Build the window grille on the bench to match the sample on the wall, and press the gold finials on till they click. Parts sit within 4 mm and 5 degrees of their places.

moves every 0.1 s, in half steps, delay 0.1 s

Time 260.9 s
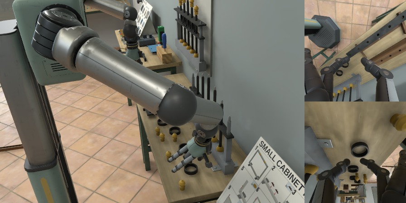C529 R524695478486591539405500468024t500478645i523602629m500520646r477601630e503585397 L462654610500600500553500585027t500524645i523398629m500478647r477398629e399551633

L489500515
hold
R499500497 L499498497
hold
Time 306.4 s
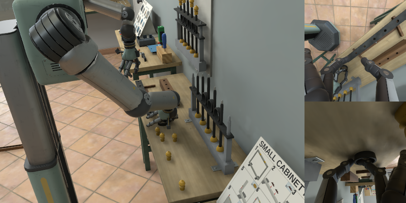C529 R500704570496582557400500494007t500488645i523603629m500512646r477600632e474618463 L459654615500600500556500583027t500524645i523398629m500478647r477398629e396552633

Rt500499500m500495500
Rt500501500m500499500
Rt500512494i500497503m500483491r500501499
Rt500524486i500494505m500468479r500498502
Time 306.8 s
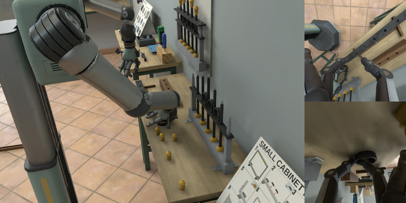C529 R500704570496582557400500494002t500490646i523603629m500509647r477600632e474618463 L459654615500600500556500583027t500524645i523398629m500478647r477398629e396552633

Rt500531480m500459469r500495504
R499496497t500529481i500494505m500460470r500493505
R497486497i500494505r500493505
R497472497i500493505r500493505
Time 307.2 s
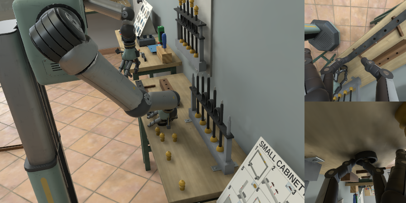C529 R501704570496582557400500494000t500493644i523597634m500508645r477595636e474618463 L459654615500600500556500583027t500524645i523398629m500478647r477398629e396552633

R499454497i500493505r500493504
R499446497i500494504r500493504e500506485
R498462499i500494504
Rr500495503
